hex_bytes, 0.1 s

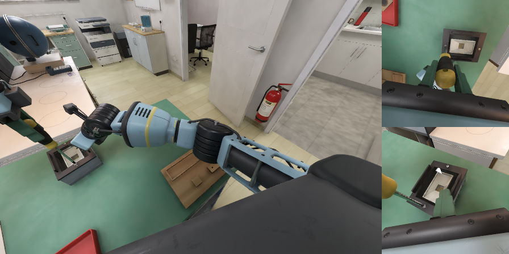R -405 380 281, -77 63 8, 11 1 99, 0. L -412 257 222, 0 100 -1, -65 0 76, 33. Base. Head -18 47. Camera 499, 0 73 69, 100 0 0

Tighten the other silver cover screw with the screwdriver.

800800800800800800FEE7FD8028227FF801856FF6800800800800800
